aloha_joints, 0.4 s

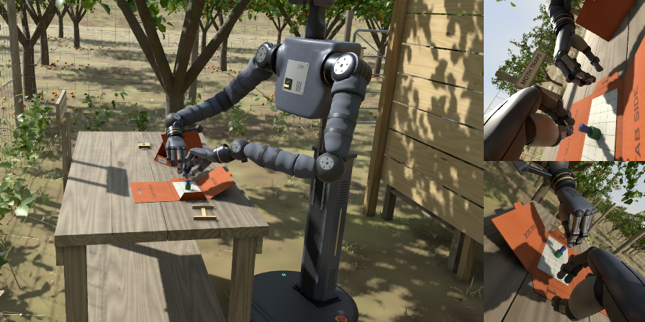R joints 12 49 -30 93 102 -52 -72, 462 -203 36, 11 33 -94, 31 89 34, 27, tips 15 26 125, 24 68 125, 6 69 125, -10 40 66, -21 39 60. L joints 26 22 -62 100 11 -28 -3, 496 -77 63, 55 -23 -80, -25 87 -42, 0, tips 15 -43 125, 24 -53 125, 7 -51 126, -9 -41 61, -21 -40 55. Torso joints 756. Base. Camera 1237 1400 616, -52 -80 -29, -85 53 7
[0.453, 0.384, -1.087, 1.753, 0.188, -0.492, -0.051, 0.00, 0.015, -0.043, 0.125, 0.024, -0.053, 0.125, 0.007, -0.051, 0.126, -0.009, -0.041, 0.061, -0.021, -0.040, 0.055, 0.216, 0.847, -0.522, 1.631, 1.787, -0.899, -1.260, 0.29, 0.015, 0.026, 0.125, 0.024, 0.068, 0.125, 0.006, 0.069, 0.125, -0.010, 0.040, 0.066, -0.021, 0.039, 0.060, 0.756, 0.000, 0.000, 0.000]

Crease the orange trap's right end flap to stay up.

[0.421, 0.371, -1.080, 1.717, 0.157, -0.456, -0.051, 0.01, 0.015, -0.047, 0.123, 0.023, -0.051, 0.125, 0.006, -0.049, 0.125, -0.010, -0.041, 0.061, -0.021, -0.040, 0.055, 0.220, 0.839, -0.531, 1.615, 1.779, -0.903, -1.262, 0.17, 0.015, 0.032, 0.124, 0.024, 0.063, 0.125, 0.006, 0.063, 0.125, -0.010, 0.041, 0.066, -0.021, 0.039, 0.060, 0.756, 0.000, 0.000, 0.000]
